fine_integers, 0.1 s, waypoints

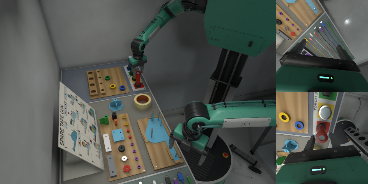R 168 -518 117, -1 1 -100, -93 37 1, 52. L 652 31 253, 0 0 -100, 0 100 0, 110. Base. Camera 1105 118 929, -62 -42 -66, -57 82 1
16751,-51780,11661,-17642,25990,198,5220,65152,3133,25340,17,-31395,-38,11000,0,0,0

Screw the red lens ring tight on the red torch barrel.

16780,-51851,11645,-14831,27696,86,3720,65094,3138,25375,17,-31405,-20,11000,0,-3,-3
